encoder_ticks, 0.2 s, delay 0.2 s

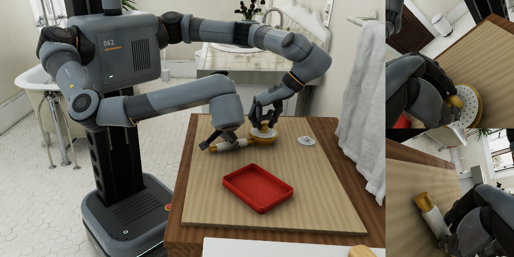R joints 62 18 -38 69 105 -95 -115, 549 86 34, 7 54 -84, -95 30 12, 14, tips 17 25 123, 24 56 125, 6 54 125, -14 43 56. L joints 76 51 -61 69 122 -101 -95, 588 182 74, 0 1 -100, 69 73 1, 18, tips 16 -29 123, 25 -64 125, 6 -63 124, -13 -40 65. Torso joints 505. Camera 1071 -497 490, -68 56 -47, 64 77 -1
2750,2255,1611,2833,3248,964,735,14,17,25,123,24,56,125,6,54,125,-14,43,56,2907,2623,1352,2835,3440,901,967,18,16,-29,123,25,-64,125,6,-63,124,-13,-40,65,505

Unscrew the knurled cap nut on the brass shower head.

2750,2255,1611,2832,3247,963,735,0,27,80,91,21,20,101,6,24,102,-13,43,56,2843,2834,1338,3117,3413,1285,1453,2,19,-47,117,24,-56,122,6,-53,120,-13,-40,61,505
